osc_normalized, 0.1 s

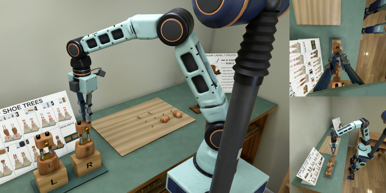R 465 278 290, 0 1 -100, -96 -29 0, 14. Base. Camera -309 594 811, 69 -55 -47, -61 -79 3

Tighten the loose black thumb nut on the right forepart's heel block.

[0.000, 0.000, 0.000, 0.001, 0.007, -0.342, 0.83, 0.000, 0.000, 0.000]
